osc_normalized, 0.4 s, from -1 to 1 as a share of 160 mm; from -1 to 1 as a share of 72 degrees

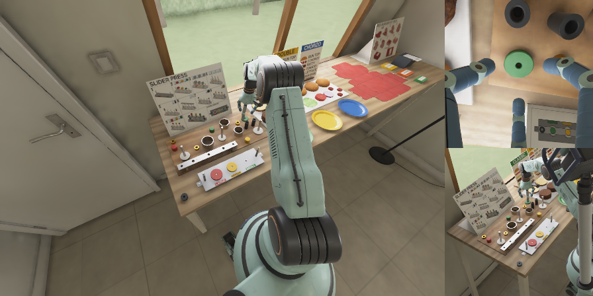R 565 -295 58, 0 0 -100, 35 94 0, 65, tips 0 -40 146, 35 21 147, -35 20 147. Base. Head -30 55. Camera 34 174 670, 50 -29 -82, -50 -87 0

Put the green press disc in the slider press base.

[-0.019, 0.001, -0.202, 0.000, 0.000, 0.000, 0.21, 0.000, 0.021, 0.000, -0.010, -0.006, 0.000, 0.010, -0.006, 0.000, 0.000, 0.000, 0.000, 0.000, 0.000]
